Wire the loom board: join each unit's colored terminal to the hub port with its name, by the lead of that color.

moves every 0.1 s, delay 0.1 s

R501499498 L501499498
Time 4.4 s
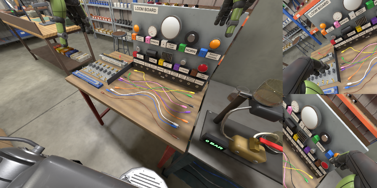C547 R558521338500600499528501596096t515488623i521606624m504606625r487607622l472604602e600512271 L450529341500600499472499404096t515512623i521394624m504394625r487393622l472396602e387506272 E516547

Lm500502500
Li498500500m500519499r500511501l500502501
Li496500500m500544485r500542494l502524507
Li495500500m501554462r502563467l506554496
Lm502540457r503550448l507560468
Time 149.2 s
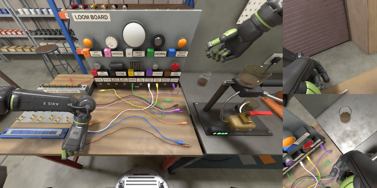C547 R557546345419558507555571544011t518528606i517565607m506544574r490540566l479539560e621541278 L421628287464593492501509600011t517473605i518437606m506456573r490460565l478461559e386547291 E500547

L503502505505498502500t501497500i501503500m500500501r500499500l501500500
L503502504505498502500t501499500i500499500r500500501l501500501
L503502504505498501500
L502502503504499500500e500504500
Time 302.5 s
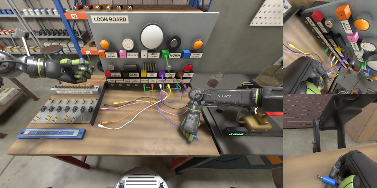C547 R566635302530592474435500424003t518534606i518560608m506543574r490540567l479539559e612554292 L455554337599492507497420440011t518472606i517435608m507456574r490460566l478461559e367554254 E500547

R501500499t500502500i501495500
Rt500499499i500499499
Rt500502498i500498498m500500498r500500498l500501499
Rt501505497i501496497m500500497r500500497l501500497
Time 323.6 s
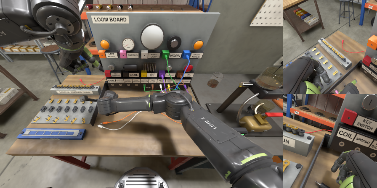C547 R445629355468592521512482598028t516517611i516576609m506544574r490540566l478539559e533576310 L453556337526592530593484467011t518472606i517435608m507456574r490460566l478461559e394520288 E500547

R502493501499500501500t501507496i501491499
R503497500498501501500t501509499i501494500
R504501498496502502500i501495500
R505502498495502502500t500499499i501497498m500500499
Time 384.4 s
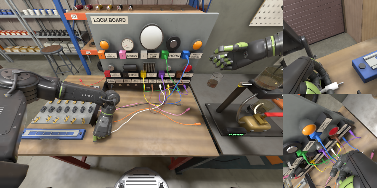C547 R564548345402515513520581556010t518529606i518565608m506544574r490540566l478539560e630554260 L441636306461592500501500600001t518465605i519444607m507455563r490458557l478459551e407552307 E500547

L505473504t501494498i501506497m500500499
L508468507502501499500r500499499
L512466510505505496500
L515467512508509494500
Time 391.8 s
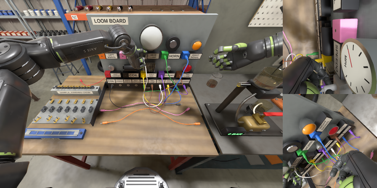C547 R564548346402515513520580556010t518529606i518565608m506544574r490540566l478539560e629555260 L504571384572527564534406500000t515464606i518443609m507455563r490457556l478458551e417536311 E500547

Lt502507501i499492499m500501507r500502509l501502507
Lt502508502i499491500m500500504r500500508
Lt500504501i499495500m500500505
Li500499500r500499504l500500501
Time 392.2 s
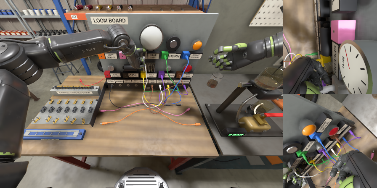C547 R564548345402516513520581556010t518529606i518565608m506544574r490540566l478539560e630554259 L504571384572526564534406500010t518471607i517435608m507457571r490460565l479461559e417535309 E500547

Ll500500501
hold
hold
R492503498t498489501i498512499 L498498491t499501500
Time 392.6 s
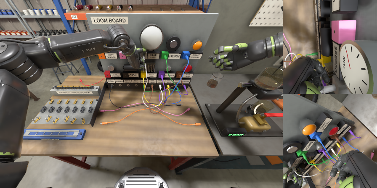C547 R564548345402515513520580556010t518529606i518565608m506544574r490540566l478539560e630554259 L504571384572526564534406500010t518471606i518435608m507457574r490460568l479461560e417535310 E500547

R484507498t497484509i497521512 L495497483
R476512497t497480514i498520514 L491495475501501500500r500500499
R469516496501499499500t497486512 L488494470501502501500
R462520496502497496500t498493506 L486493469503506503500r500500498
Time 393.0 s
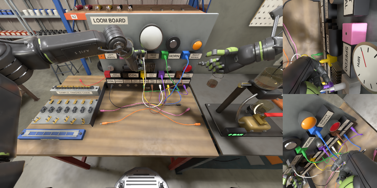C547 R555554344402516513520580556043t514508619i515588621m506544574r490540566l478539560e629556261 L501569374573526563535406499011t517472606i518435608m507457574r490460567l479461560e410534306 E500547

R457523496504494493500t499499501 L486492470505511506500
R455526497505492491500 L485492472506514508500
R455527497506491491500t502499500 L484491473507515508500
R456526496506491490500 L481490474507516508500
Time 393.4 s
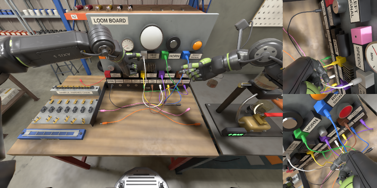C547 R536565343404527503523573564044t514507621i515588622m506544574r490540566l478539560e625559270 L495566362581529551542411483011t517472606i518435608m507457574r490459566l479461560e400532300 E500547

R455527495506491489500 L477490473507516509500
R454527496506490489500e479506533 L471489472507515509500e471498474
R455527496507490489500 L466489473507514508500e469500469
R457527496508490488500 L460489474506514507500
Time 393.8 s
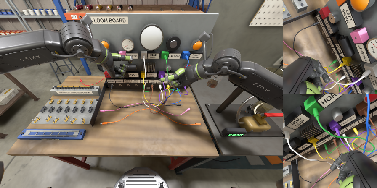C547 R518578341410542493523563574045t516506621i515588622m506544574r490540566l478539560e617563284 L484562350587535535547419464011t517472606i518435608m507457574r490459566l479461560e388532289 E500547

R459528496507489487500 L456489475506513507500
R462526497507489487500 L456490478505511506500
R465525498508489487500 L458492482504510506500
R469524498508489487500t499500500 L464493486503508504500
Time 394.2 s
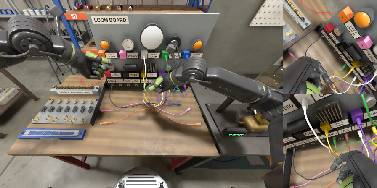C547 R502590340422560484521550584045t515506621i515588622m506544574r490540566l478539560e604565297 L465558341588541523547427451011t517472606i518435608m507457574r490459566l479461560e375537273 E500547

R471523497507489488500 L471493489502505503500
R474523497507489488500 L478495492501502502500
R478521498508489488500 L486496494
R480520498508489487500 L493498496
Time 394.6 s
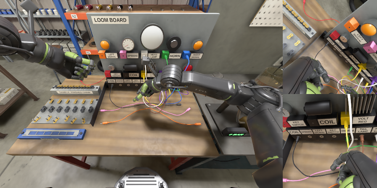C547 R491601339437575479514536592045t515506621i515588622m506544574r490540566l478539560e592567306 L455556337588543520547429447011t517472606i518435608m507457574r490459566l479461560e371541264 E500547

R482520498508489487500
R484519498507489488500
R486519498507490488500
R488518498507490489500
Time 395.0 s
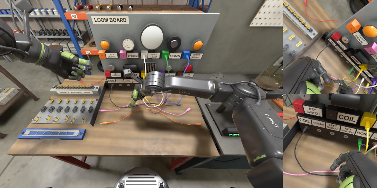C547 R484611339456588480504524597045t515506621i515588622m506544574r490540566l478539560e581566311 L454556337588543520547429447011t517472606i518435608m507457574r490459566l479461560e371541263 E500547

R490518498506491490500
R492522498504495494500
R494525498
R497522499
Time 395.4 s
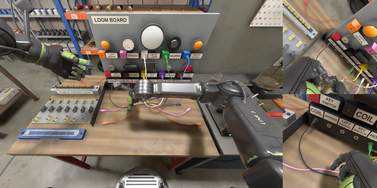C547 R481621339467592482497519598045t515506621i515588622m506544574r490540566l478539560e575569312 L454556337588543520547429447011t517472606i518435608m507457574r490459566l479461560e371541263 E500547

R499516499
R500509499
hold
hold
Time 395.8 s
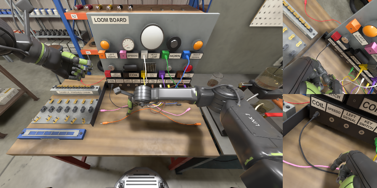C547 R480626339466592482497519598045t515506621i515588622m506544574r490540566l478539560e574572312 L454556337588543520547429447011t517472606i518435608m507457574r490459566l479461560e371541263 E500547

hold
hold
hold
R503499499 L503499499
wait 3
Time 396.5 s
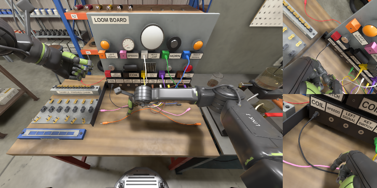C547 R480626338466592482497519598045t515506621i515588622m506544574r490540566l478539560e574572312 L455556337588543520547429447011t517472606i518435608m507457574r490459566l479461560e371541264 E500547

R501500500
R501502501
R500504500
R500505499
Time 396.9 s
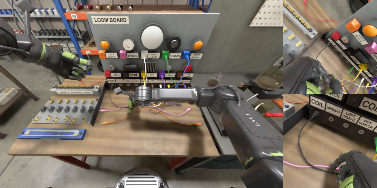C547 R480627339466592482497519598045t515506621i515588622m506544574r490540566l478539560e574572311 L455556337588543520547429447011t517472606i518435608m507457574r490459566l479461560e371541264 E500547

R501506499
R501505499
R501505499
R501504498
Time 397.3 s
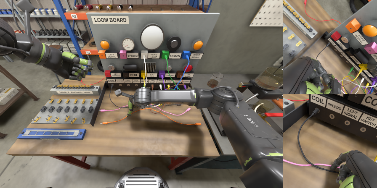C547 R480630339466592482497519598045t515506621i515588622m506544574r490540566l478539560e574574311 L455556337588543520547429447011t517472606i518435608m507457574r490459566l479461560e371541264 E500547

R501502493
R500500487
R500499484
R500499483
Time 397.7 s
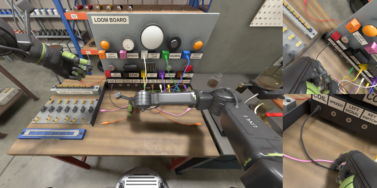C547 R480630335466592482498518598045t515506621i515588622m506544574r490540566l478539560e574575311 L455556337588543520547429447011t517472606i518435608m507457574r490459566l479461560e371541264 E500547

R501499483
R500499483
R500499484
R500499484
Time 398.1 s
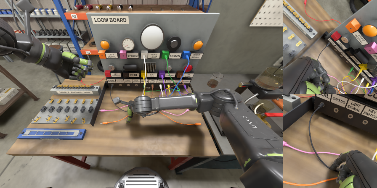C547 R480630328466592482498518598045t515506621i515588622m506544574r490540566l478539560e574576310 L455556337588543520547429447011t517472606i518435608m507457574r490459566l479461560e371541264 E500547

R500499483
R500499483
R500499484
R500499483
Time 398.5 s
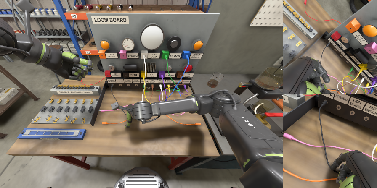C547 R480630321466592482498518598046t515506621i515589622m506544574r490540566l478539560e574577310 L455556337588543520547429447011t517472606i518435608m507457574r490459566l479461560e371541264 E500547

R500500483
R500499484
R500499484
R500499484
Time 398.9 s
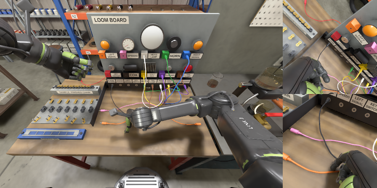C547 R479630314466592482498518598045t514506621i515588622m506544574r490540566l478539560e573578310 L455556337588543520547429447011t517472606i518435608m507457574r490459566l479461560e371541264 E500547

R501499483
R500499484
R500499484
R500499483
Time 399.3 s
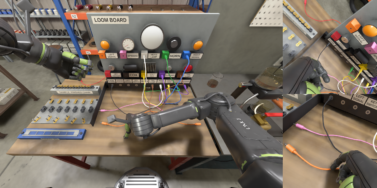C547 R479630308466592482498518598045t515506621i515588622m506544574r490540566l478539560e571580310 L455556337588543520547429447011t517472606i518435608m507457574r490459566l479461560e371541264 E500547

R500499483
R500499484
R500499484
R500499483
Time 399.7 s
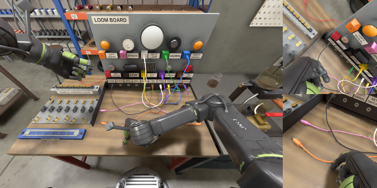C547 R479630301467593482498518598045t515506621i515588622m506544574r490540566l478539560e568582310 L455556337588543520547429447011t517472606i518435608m507457574r490459566l479461560e371541264 E500547

R500499483
R500500484
R500500483
R501499484
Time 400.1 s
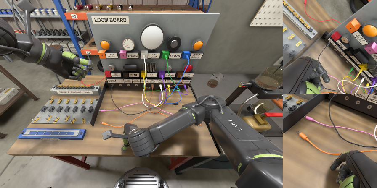C547 R479631294467593482497518598045t515506621i515588622m506544574r490540566l478539560e565584310 L455556337588543520547429447011t517472606i518435608m507457574r490459566l479461560e371541264 E500547

R500499484
R500499484
R500499483
R500499483
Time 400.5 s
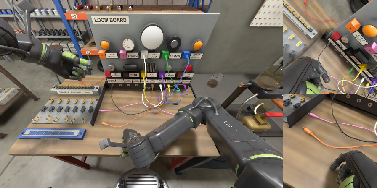C547 R478630288467593482497518598045t515506621i515588622m506544574r490540566l478539560e561586309 L455556337588543520547429447011t517472606i518435608m507457574r490459566l479461560e371541264 E500547

R500499484
R500499485
R501499489
R501500496
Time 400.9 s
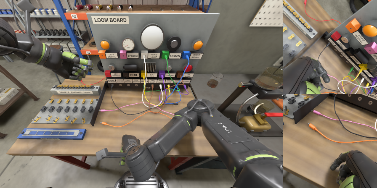C547 R478630282467593482497518598045t515506621i515588622m506544574r490540566l478539560e558588309 L455556337588543520547429447011t517472606i518435608m507457574r490459566l479461560e371541264 E500547

hold
hold
R501497506
R501495514
R502493523
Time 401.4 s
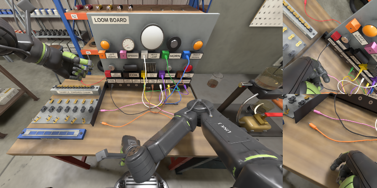C547 R478630284467593482497518598045t515506621i515588622m506544574r490540566l478539560e559586309 L455556337588543520547429447011t517472606i518435608m507457574r490459566l479461560e371541264 E500547

R502491530
R502486535
R502481539
R503483544
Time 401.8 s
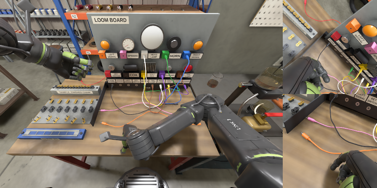C547 R478625298467593482497518598045t515506621i515588622m506544574r490540566l478539560e567578311 L455556337588543520547429447011t517472606i518435608m507457574r490459566l479461560e371541264 E500547

R504489546
R504495545
R504501541
R503505535
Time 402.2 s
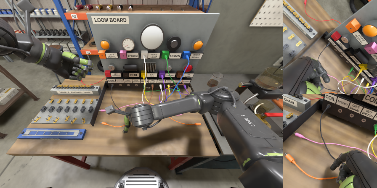C547 R479622319467592481497519598045t515506621i515588622m506544574r490540566l478539560e573573312 L455556337588543520547429447011t517472606i518435608m507457574r490459566l479461560e371541264 E500547

R503508527
R502510517
R501510509
R501506503 L502498498
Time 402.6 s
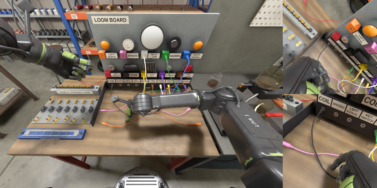C547 R480626328467592481497519598045t515506621i515588622m506544574r490540566l478539560e574574311 L455556337588543520547429447011t517472606i518435608m507457574r490459566l479461560e371541264 E500547

hold
R501499499
L501499499
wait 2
R501500499
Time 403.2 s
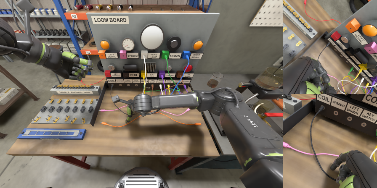C547 R480627329466592482497519598045t515506621i515588622m506544574r490540566l478539560e574574311 L455556337588543520547429447011t517472606i518435608m507457574r490459566l479461560e371541264 E500547

R501502499
R501504499
R501504499
R501504499
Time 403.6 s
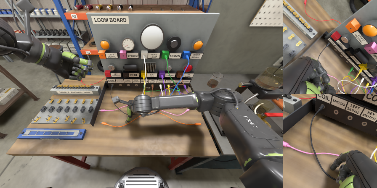C547 R480629329466592482497519598045t515506621i515588622m506544574r490540566l478539560e574575311 L455556337588543520547429447011t517472606i518435608m507457574r490459566l479461560e371541264 E500547

R501504499
R501504499
R501504499
R501504499
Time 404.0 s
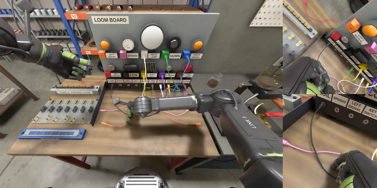C547 R480631329466592482497518598045t515506621i515588622m506544574r490540566l478539560e574576310 L455556337588543520547429447011t517472606i518435608m507457574r490459566l479461560e371541264 E500547

R501504499
R501505498
R501499499500500500500
hold
